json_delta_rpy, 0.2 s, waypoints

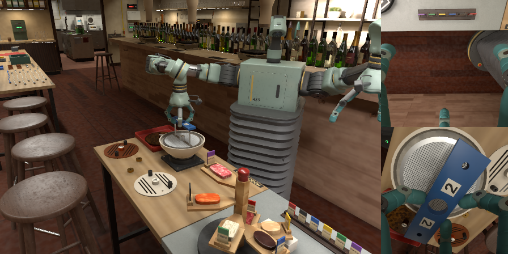R 386 -302 967, 0 0 -100, 87 -49 0, 45, tips 0 -36 136, 23 16 134, -23 16 133. L 527 363 1141, 0 0 -100, 0 -100 0, 142, tips 0 82 147, 71 -41 147, -71 -41 147. Base. Camera 1375 259 1411, -82 -43 -37, -46 89 0

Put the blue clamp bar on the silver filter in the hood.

{"right": {"position": {"x": -0.3, "y": 0.2, "z": -8.2}, "grip": 0.21, "thumb": {"thumb_x": 0.0, "thumb_y": 8.9, "thumb_z": -3.3}, "index": {"index_x": -1.1, "index_y": -6.9, "index_z": -2.0}, "middle": {"middle_x": 1.1, "middle_y": -6.9, "middle_z": -2.0}}, "left": {"position": {"x": -0.2, "y": -0.1, "z": 0.1}}}
